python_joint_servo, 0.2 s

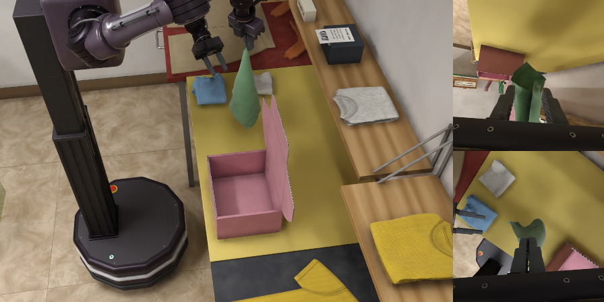R joints 121 17 -119 94 -59 21 -52, 537 -23 401, 16 13 -98, 65 -76 0, 2. L joints 66 64 -117 103 6 18 55, 449 118 195, 33 -82 -47, 93 38 -1, 41. Torso joints 908. Base. Camera 287 -1337 1397, 8 66 -75, 99 -14 -1
right.servo_j([2.111, 0.297, -2.069, 1.635, -1.027, 0.361, -0.901])
right.gripper.move(0.002)
left.servo_j([1.149, 1.112, -2.036, 1.806, 0.108, 0.308, 0.953])
left.gripper.move(0.041)
torso.move(0.908)
base.move(0.000, 0.000, 0.000)

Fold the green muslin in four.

right.gripper.move(0.000)
